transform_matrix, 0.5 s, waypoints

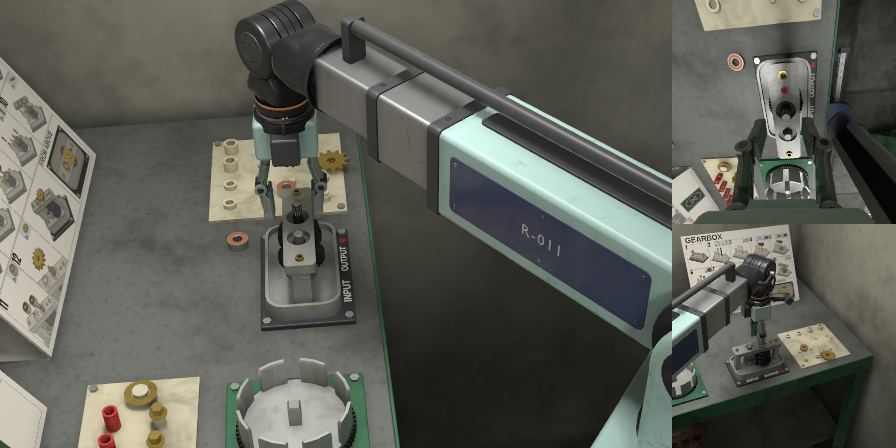R 629 -166 120, 0 0 -100, -82 -57 0, 45. Base. Camera -43 654 934, 47 -63 -62, -83 -56 -5
matrix: 0.575 -0.818 0.003 0.629 -0.818 -0.575 0.000 -0.166 0.001 -0.002 -1.000 0.120; gripper: 0.045
base: 0.000 0.000 0.000

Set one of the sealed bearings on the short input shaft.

matrix: -0.058 -0.998 0.001 0.697 -0.998 0.058 -0.001 -0.174 0.001 -0.001 -1.000 0.132; gripper: 0.040
